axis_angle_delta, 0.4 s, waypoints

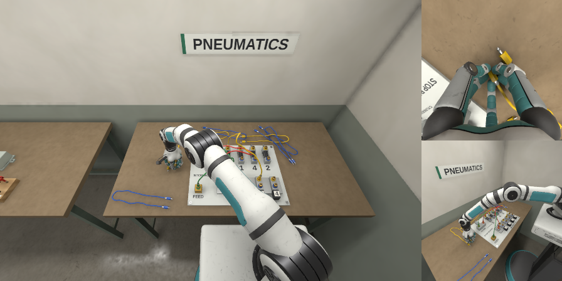R 582 406 17, -12 0 -99, 99 -2 -12, 24, tips 0 -17 148, 13 -4 147, 12 17 146, -13 17 146, -14 -5 147. Base. Camera 19 189 933, 64 0 -77, 0 -100 0

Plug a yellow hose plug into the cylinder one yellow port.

position: -0.1 -0.1 -0.5; rotation: -0.44 -0.88 -0.16 0.1; gripper: 0.9; thumb: 0.0 1.2 -0.1; index: 0.0 -0.1 -0.1; middle: 0.0 0.0 0.0; ring: 0.0 0.0 0.0; little: 0.2 0.1 -0.1
base: 0.0 0.0 0.0
